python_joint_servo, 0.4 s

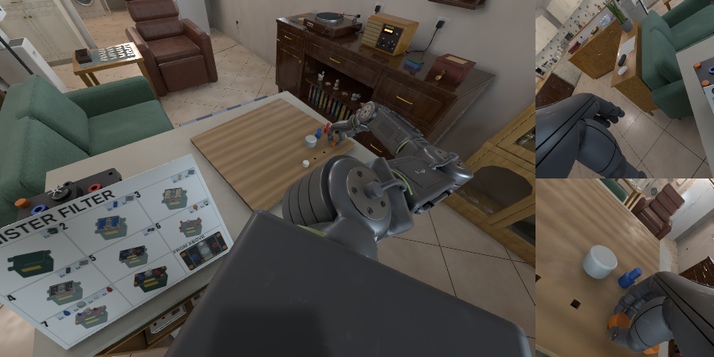R joints 119 135 -114 71 93 -50 -37, 121 -742 866, 0 0 -100, 87 -50 0, 14, tips 13 27 104, 20 52 105, 5 54 105, -8 34 53, -18 33 48. L joints -20 136 37 104 109 -59 44, 514 242 1244, 0 0 -100, -100 0 0, 81, tips 13 10 103, 18 -89 104, 3 -90 105, -11 -90 102, -24 -88 86. Torso joints 741. Base. Head -63 52. Camera 85 -69 1405, 28 -55 -78, -89 -45 0
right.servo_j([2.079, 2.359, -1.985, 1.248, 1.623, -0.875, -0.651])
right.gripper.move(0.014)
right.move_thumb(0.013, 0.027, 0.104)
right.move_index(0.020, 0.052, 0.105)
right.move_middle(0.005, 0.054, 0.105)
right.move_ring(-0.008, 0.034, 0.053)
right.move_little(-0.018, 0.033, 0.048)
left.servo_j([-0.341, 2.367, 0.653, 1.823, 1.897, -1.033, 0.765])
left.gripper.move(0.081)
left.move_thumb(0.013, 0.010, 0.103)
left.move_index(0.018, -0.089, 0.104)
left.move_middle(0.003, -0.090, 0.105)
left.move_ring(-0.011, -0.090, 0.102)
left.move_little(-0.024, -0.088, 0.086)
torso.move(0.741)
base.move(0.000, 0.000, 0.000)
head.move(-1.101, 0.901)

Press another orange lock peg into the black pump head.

right.servo_j([1.965, 2.364, -1.869, 1.411, 1.619, -0.942, -0.553])
right.gripper.move(0.000)
right.move_thumb(0.015, 0.046, 0.097)
right.move_index(0.019, 0.042, 0.101)
right.move_middle(0.004, 0.044, 0.101)
right.move_ring(-0.008, 0.034, 0.050)
right.move_little(-0.017, 0.033, 0.045)
head.move(-1.099, 0.901)
